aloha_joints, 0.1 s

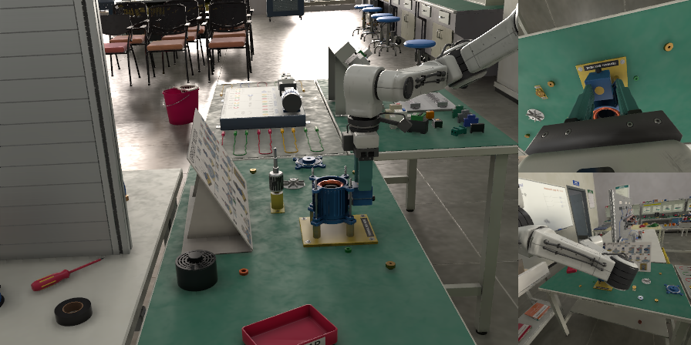R joints 83 64 -108 133 59 -96 53, 682 -121 866, 0 -1 -100, 1 100 -1, 41. Torso joints 449. Base. Camera 918 1108 1369, 0 -93 -36, -100 2 -5
[1.453, 1.113, -1.884, 2.323, 1.026, -1.676, 0.924, 0.44, 0.449, 0.000, 0.000, 0.000]

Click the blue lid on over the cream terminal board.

[1.458, 1.109, -1.885, 2.317, 1.032, -1.668, 0.913, 0.53, 0.449, 0.000, 0.000, 0.000]
